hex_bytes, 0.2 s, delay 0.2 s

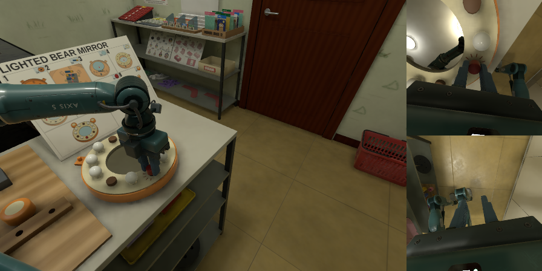R 386 291 95, 0 100 0, 93 0 -36, 30. L -137 391 347, 0 100 -1, 89 -1 -45, 24. Base. Head 17 39. Camera 448, 0 63 78, 100 0 0

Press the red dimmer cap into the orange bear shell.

800800800800800800BA2800800814800800800FE2800800800800800
